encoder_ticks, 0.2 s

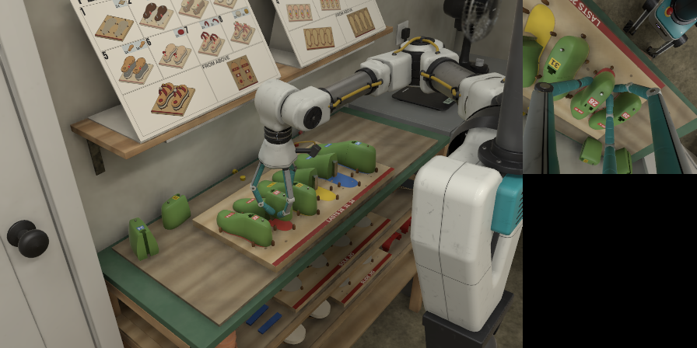R joints 90 43 -92 126 82 -88 -18, 499 -109 83, 6 -1 -100, -19 98 -2, 31, tips 0 -43 199, 9 6 197, -10 5 197. Torso joints 318. Base. Camera -148 606 785, 59 -61 -53, -74 -67 -5
3073,2541,999,3486,2979,1042,1845,31,0,-43,199,9,6,197,-10,5,197,318,0,0,2048

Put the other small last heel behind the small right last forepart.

3052,2541,985,3484,2949,1056,1846,16,1,-22,195,4,-9,193,-9,-7,194,318,0,0,2048
